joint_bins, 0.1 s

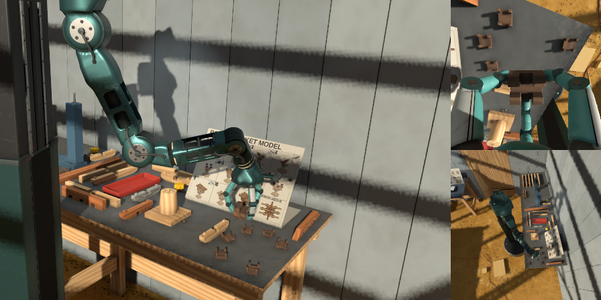R joints -7 18 87 27 -75 137, 527 99 137, 2 0 -100, -65 -76 -1, 62, tips 0 -39 153, 36 21 153, -32 19 152. Torso joints 752. Base. Camera 517 -1134 696, -5 96 -29, 100 7 7

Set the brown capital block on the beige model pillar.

124 126 142 131 112 124 82 128 128 128 128 128 128 128 128 128 128 128 128 128
